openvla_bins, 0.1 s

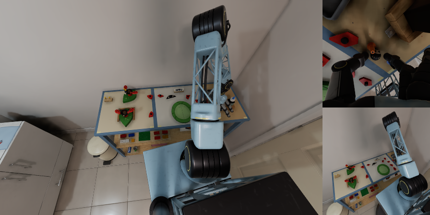R 466 -1 1059, 11 62 77, 75 45 -48, 41, tips 0 -34 176, 30 125 157, 0 31 178, -30 124 157. Camera 1773, 0 -55 -83

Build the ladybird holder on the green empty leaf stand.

128 128 128 128 128 128 46 128 131 128 128 128 128 128 125 128 128 128 128
